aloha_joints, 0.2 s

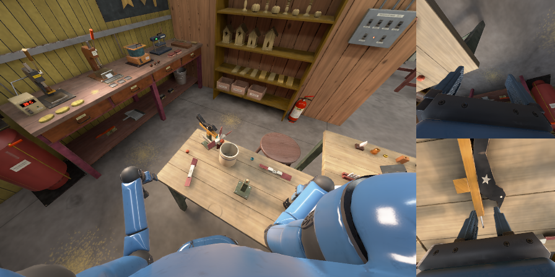R joints 61 4 97 1 -101 -26, 265 -550 62, 1 0 -100, 58 82 1, 37. L joints 9 0 109 0 -92 3, 490 278 111, 29 4 -96, -20 98 -2, 94. Torso joints 833. Base. Camera 106 -13 877, 64 -11 -76, -17 -99 0
[0.151, -0.002, 1.903, 0.001, -1.600, 0.057, 1.00, 1.071, 0.071, 1.697, 0.009, -1.763, -0.454, 0.39, 0.833, 0.000, 0.000, 0.000]

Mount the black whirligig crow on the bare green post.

[0.151, -0.001, 1.901, 0.000, -1.600, 0.057, 1.00, 1.105, 0.084, 1.671, 0.002, -1.756, -0.455, 0.39, 0.833, 0.000, 0.000, 0.000]
